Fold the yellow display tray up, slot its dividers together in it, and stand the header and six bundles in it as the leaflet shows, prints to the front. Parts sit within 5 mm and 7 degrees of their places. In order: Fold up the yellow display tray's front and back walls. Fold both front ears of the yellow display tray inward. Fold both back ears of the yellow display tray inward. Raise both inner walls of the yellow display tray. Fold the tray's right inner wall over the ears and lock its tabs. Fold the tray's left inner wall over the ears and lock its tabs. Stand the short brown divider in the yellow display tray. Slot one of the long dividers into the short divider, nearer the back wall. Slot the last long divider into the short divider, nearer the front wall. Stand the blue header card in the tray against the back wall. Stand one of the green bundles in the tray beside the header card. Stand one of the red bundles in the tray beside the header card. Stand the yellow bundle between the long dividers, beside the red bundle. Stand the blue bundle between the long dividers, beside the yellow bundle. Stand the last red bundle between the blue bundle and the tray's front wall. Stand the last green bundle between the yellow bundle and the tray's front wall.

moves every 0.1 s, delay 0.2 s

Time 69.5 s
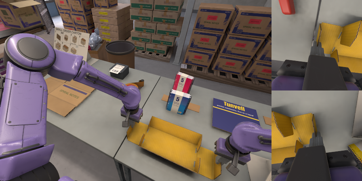C543 R588648299501600499591499458002e606536242 L495648343500600500591500458002e435539321 E526543

R485472507497500494500 L514472493503501506500
R480473509497500494500 L519473491503500506500
R477475511497500494500 L523476489503500506500e526486490
R475479512497500494500 L526479488503500506500e529489491
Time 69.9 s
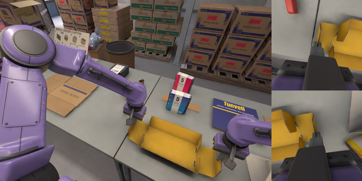C543 R585641301508600496590491458002e601531243 L497640342493600504590508458002e440533318 E526543

R473483513497500495500 L528483488503501506500
R474488513498500495500 L527488488502501505500
R476493512498500496500 L524493489502500504500
R481496509 L519496491501500503500
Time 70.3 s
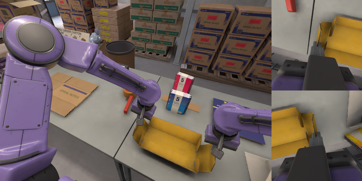C542 R578633304516598492589482458002e592527247 L505633338485599508589517458002e450528314 E526543

R486499507499499499500 L513499494
R492500504
R496501502500500500500 L504500498500500500500
hold
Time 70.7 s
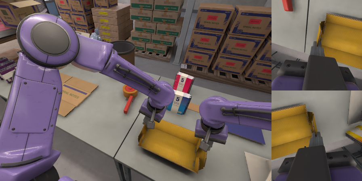C542 R571631307521597490588477459002e585526251 L512631335480597510588522459002e458527312 E526543

hold
hold
R512497495503500505540 L486494507497500494540
R525492489505500510540e539499469 L474488513494503489540e443503509
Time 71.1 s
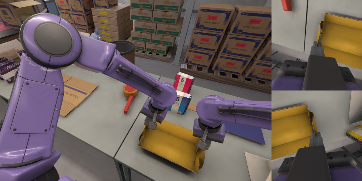C542 R570631308521597490588476459002e583526252 L513631335479597510588523459002e459527311 E526543

R539488483506500513540e554500453 L472487513491518487540e430511514
R546487479506500514520e557506447 L482492507490536490540e439522517
R553491479505500511500e550510448 L497500500491555494540e461528519
R557497481504500508500e543514454 L509506496493567497500
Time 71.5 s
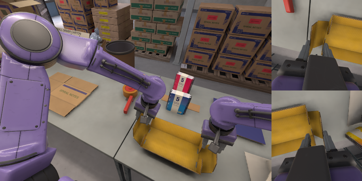C543 R577629305513599494590486458046e593525244 L507628338489599506588512453042e445528313 E526543

R556505485504500506500 L515509493495575498500
R550513489505500504500 L516511493496577498500e496532520
R535524496506500503500 L515513493497573498500e499532518
R521532502507500501500 L514516494498564498500e501530516
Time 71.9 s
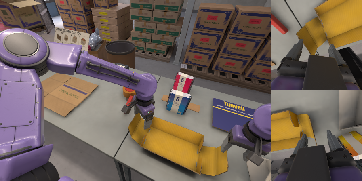C542 R592626300502600499591497458062e609530228 L507628338497600501547503412082e435537320 E526543

R509526504506500500500 L510524496499544498500e504525513
R503515503 L505530498e506520510
L501530499e506516508
L499525499
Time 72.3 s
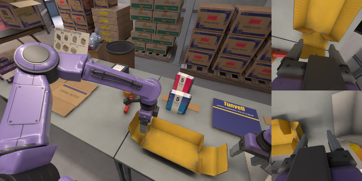C543 R604635298499600507591504458062e615536224 L512634335499600499464499407082e435547325 E526543

L500516499
hold
hold
hold
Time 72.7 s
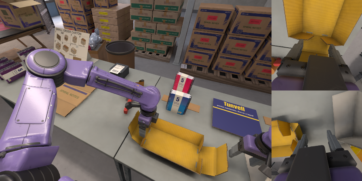C542 R604637299499600508591504458062e615536225 L513642335500600500457500410082e437552328 E526543

hold
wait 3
R501501502
hold
hold
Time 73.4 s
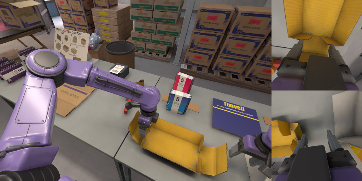C542 R604637299499600508591504458062e615536225 L513642335501600500457500410082e437552328 E526543

hold
hold
R502501502505501502500 L498507500500500501497
R503503504511501503500
R499504507517502505500 L499507500500500501497
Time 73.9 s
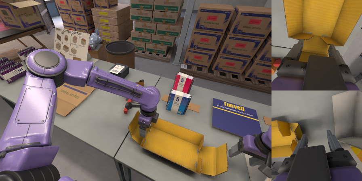C542 R604637299499600508591504458062e615536225 L513642335501600500457500410082e437552328 E526543

R494504510519502506500
R490503512520502506500 L499507500500500501497
R488503513520503506500e510512479
R485502512520504506500 L498507500500500501497
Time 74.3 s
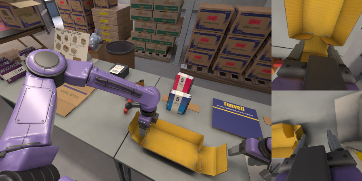C542 R604638301495597524589515458062e619539219 L513642335500600500457500410075e437552328 E526543

R483500511521505507500
R480499510520505507500e500499492 L498507500500499501497
R478499509519505508500e507513488 L498508500
R478499509517504507500e517535480 L499508500500500501497
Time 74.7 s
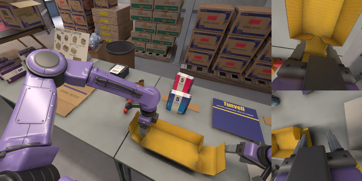C542 R599638305490588546586531459062e621541213 L513643335500600500457500410068e437552328 E526543

R480501509515504507500e523551475
R483501510513504505500e520552479 L499508500500500501497
R485502510511504504500
R484503510509504504500 L498508500500499501497
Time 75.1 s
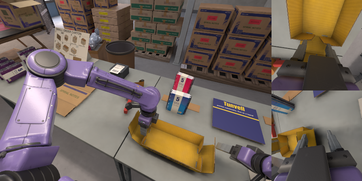C542 R593638307486578561581544462062e625549208 L513643335501600500457500410060e437552328 E526543

R484503509508503504500
R489502507 L499508500500500501497
hold
L499507500
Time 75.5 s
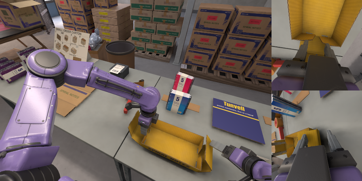C542 R587639310485568572576554465062e629563205 L513643335500600500457500410053e437552328 E526543

hold
R500501501500500500500
hold
hold
hold
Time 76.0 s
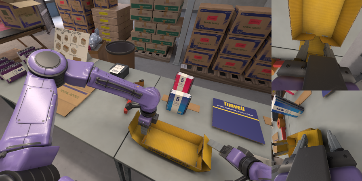C542 R585639311485566574575556466062e630565205 L513643335500600500457500410049e437552328 E526543

hold
hold
R499502501
hold
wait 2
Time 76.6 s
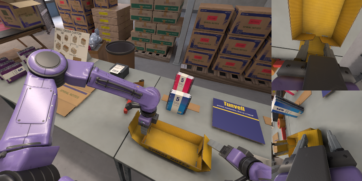C542 R585639311485566574575556466062e630565205 L513643335500600500457500410049e437552328 E526543

R490503506502501501497 L498507500499499501497
R480506510504503501500 L498508500
R474509513503503498497
R474510513500502493500 L498509501
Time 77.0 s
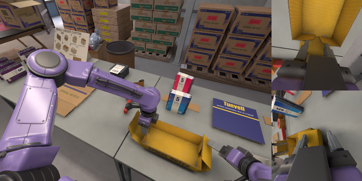C542 R585639311485565574575557466059e630566205 L513643335500600500457500410049e437552328 E526543

R478511511496500487497
R483513509493500483500 L498510501
R489514506490500479497 L499509500500500501497
R493515505489500478500 L498510500
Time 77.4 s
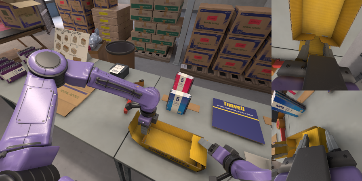C542 R576642315491565575577552464053e630568217 L513643335501600499457500410045e437552329 E526543

R497514503489500479497 L499509500500500501497
R499513502490500481500 L498510500
R500511501492500484497 L499509500500499501497
R501510501494500487500
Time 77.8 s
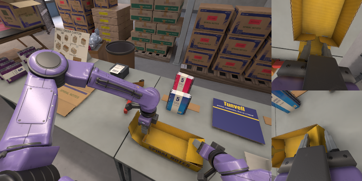C542 R574646316507573568587529460048e625563233 L513644335501600499457500410036e438553328 E526543

R502509500495500490497 L499508500500499501497
R502508500496500492500
R503507500496500493497 L499507500500500501497
R503506500497500494500
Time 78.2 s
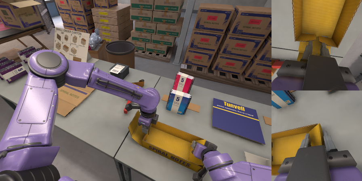C542 R574650316519576562590511459042e620560242 L513644335501600500457500410028e438553328 E526543

R503505500497500494497
R503504499497500495500
R503504499497500496497
R503504499498500496500
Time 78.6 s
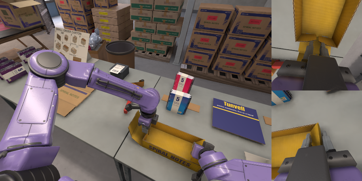C542 R574651316525576560591503458036e617560246 L513645335501600500457500410024e438553328 E526543

R504504499498500497497
R504504499498500497500
R505504499498501497497
R505505499498501496500 L498506500
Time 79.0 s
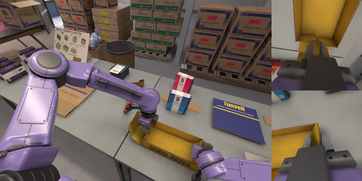C542 R575652316528576558591498459032e616559248 L513645335501600500457500410024e438553328 E526543

R505505500498501496497
R505505500
R504504500499500498497
hold
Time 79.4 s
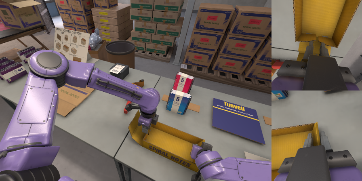C542 R576653315531576557591494458027e615559249 L513645335501600500457500410024e438553328 E526543

R503502500499500499497
hold
R503502501499500499497
hold
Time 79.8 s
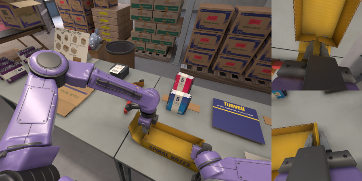C542 R576653315532576556591493459023e615559250 L513645335501600500457500410023e438553328 E526543

R500500501500500500497 L501501501500500500500
hold
R500500501500500500497
hold
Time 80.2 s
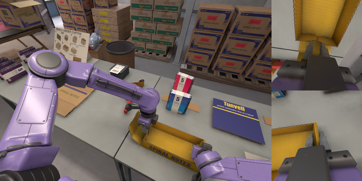C542 R576653315532576556591492459021e615559250 L513645335501600500457500410025e437553328 E526543

R500501500500500499497
R500500500499501499490
R500499500499501498490
R501499500499502497492
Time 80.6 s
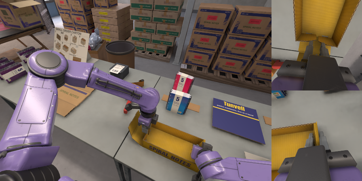C542 R576653315531576556591493459020e615559249 L513644335501600499457500410025e437553328 E526543

R501499500499501497492
R501500500499501497493
hold
hold
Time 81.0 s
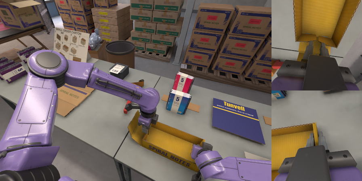C542 R576653315532577556591493458014e614558249 L513644335501600499457500410025e437553328 E526543

hold
hold
hold
hold
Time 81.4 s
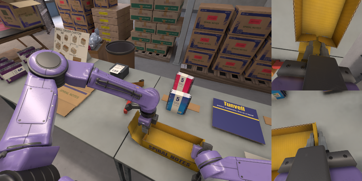C542 R576653315532577556590493458014e614558249 L513644335501600499457500410025e437553328 E526543

hold
hold
hold
hold
